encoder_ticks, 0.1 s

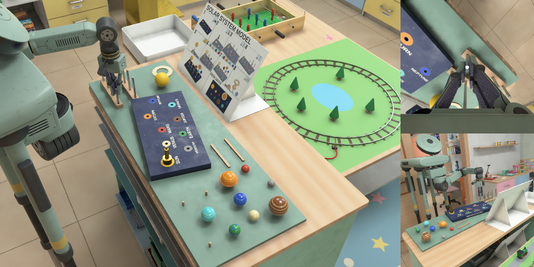R joints -96 102 77 122 73 94 123, 558 215 92, 0 0 -100, -49 87 0, 6. Torso joints 580. Base. Camera -17 -914 1029, 48 55 -69, 75 -66 0
957,3209,2928,3433,2883,3118,3444,6,580,0,0,2048

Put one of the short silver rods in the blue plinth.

966,3235,2885,3420,2838,3143,3434,0,580,0,0,2048
